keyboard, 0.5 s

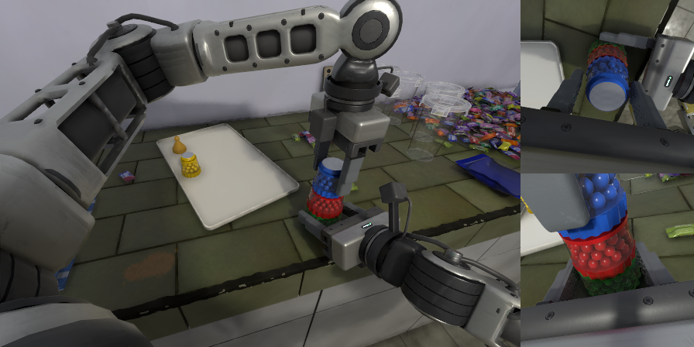R 116 330 310, -41 33 85, 90 0 43, 68. L 117 240 307, 0 100 0, 34 0 -94, 60. Base. Head 34 38. Camera 355, 0 61 79, 100 0 0

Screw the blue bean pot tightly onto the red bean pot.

R> x5 L> q50
